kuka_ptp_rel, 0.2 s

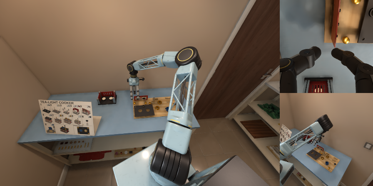R joints 51 60 61 95 -55 65 -131, 738 -152 1008, -6 3 -100, -92 38 7, 20, tips 0 -23 176, 30 124 157, 0 20 178, -30 124 157. Torso joints 603. Base. Camera 12 165 1758, 63 -33 -70, -46 -89 0

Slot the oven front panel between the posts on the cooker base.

PTP_REL {A1 3.81, A2 -0.90, A3 0.21, A4 2.63, A5 -0.78, A6 -0.91, A7 -1.44}
GRIP(20.4)
